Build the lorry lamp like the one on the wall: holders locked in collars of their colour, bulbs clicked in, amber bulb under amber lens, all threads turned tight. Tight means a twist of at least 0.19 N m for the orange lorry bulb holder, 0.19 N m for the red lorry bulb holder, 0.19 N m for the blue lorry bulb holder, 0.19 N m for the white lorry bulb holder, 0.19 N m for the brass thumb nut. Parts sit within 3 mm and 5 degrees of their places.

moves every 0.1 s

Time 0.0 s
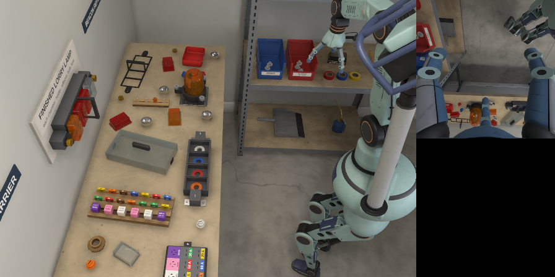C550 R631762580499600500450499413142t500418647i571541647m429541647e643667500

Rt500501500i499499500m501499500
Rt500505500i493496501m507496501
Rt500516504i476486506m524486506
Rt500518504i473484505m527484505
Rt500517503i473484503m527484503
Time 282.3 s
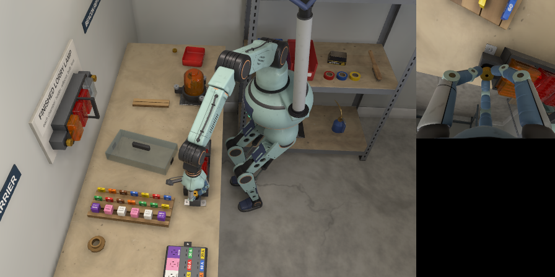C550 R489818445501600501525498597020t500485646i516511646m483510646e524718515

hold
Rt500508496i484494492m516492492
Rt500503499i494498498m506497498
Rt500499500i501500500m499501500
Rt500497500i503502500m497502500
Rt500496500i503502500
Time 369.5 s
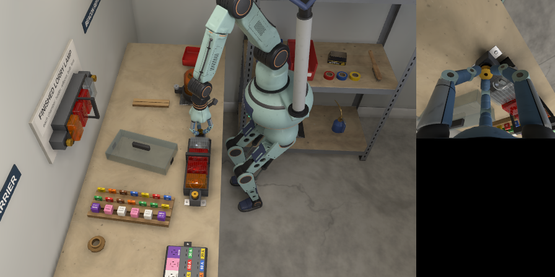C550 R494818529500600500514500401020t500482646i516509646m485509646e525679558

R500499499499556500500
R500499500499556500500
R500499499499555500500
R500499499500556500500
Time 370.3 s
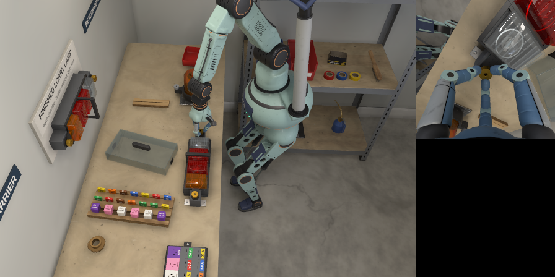C550 R494818529500600500400500496020t500482646i516509646m485509646e525679558

R500499499500555500500
R500499499499556500500
R499499500499556500500m518489489
R499499500500556500500
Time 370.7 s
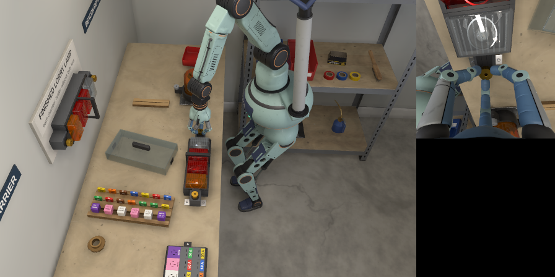C550 R494818529500600499430501571020t500482646i516509646m485509646e525679558

R500499499500556500500
R500499499500556501500
R500499500500556500500
R500499500500556500500
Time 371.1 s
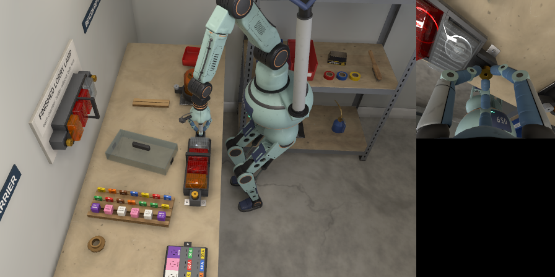C550 R494818529500600500506500600020t500483646i516509646m485509646e525679558

R500499500500552500500
R500499500500533500500
R500499500500512500500
hold
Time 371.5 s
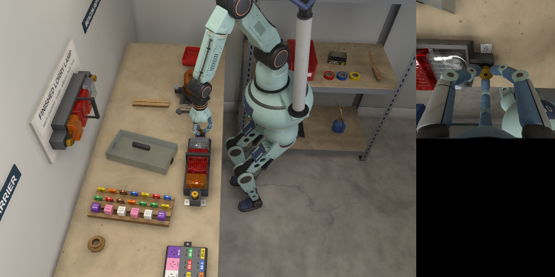C550 R494818529500600500553500585020t500483646i516509646m485509646e525680558

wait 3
R500498500
hold
hold
Rt500511495i486493492m513491492
Rt500504499i495497498m505497498
R500498500t500499500i501500500m499501500
Rt500497500i502502500m497502500
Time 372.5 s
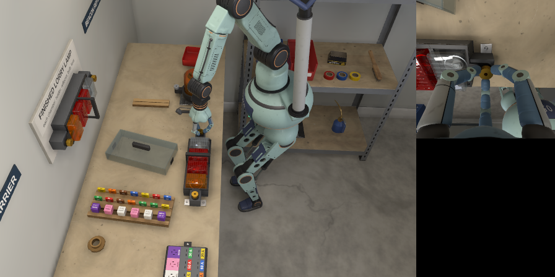C550 R494818528500600500553500585022t500481647i517510647m484509647e525679558

Rt500497499i502502499
hold
Rt500498500i501500500m498501500
hold
Ri501500501
R500499500t500499500
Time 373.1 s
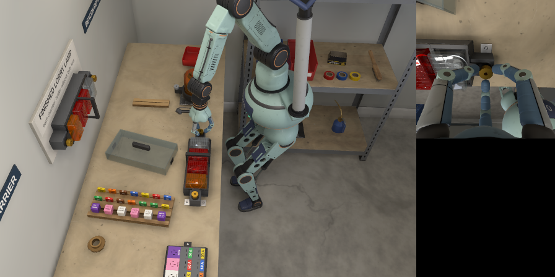C550 R494818528500600500553500585029t500478646i519511646m480511646e525679558

R500498500500496500500
R500497500500475500500
R500497500500453500500
R500498500500443500500
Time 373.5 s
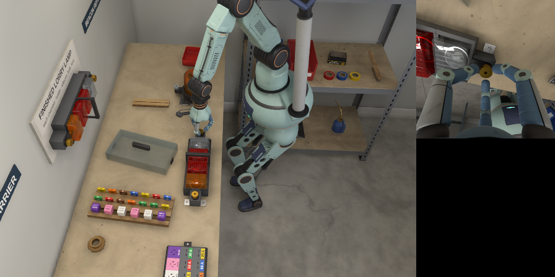C550 R494817528500600500519500598030t500477646i520512647m480511646e526679559

R500499500500441500500
R500500500500440500500
R500500500500440500500
R500500500501440500500
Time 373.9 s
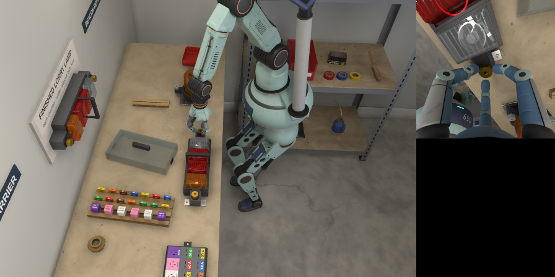C550 R494816528500600500436500577030t500477646i520512647m480511646e526678559

R500500500501441500500
R500500500500441500500
R500500501500441500500
R500502501500440500500
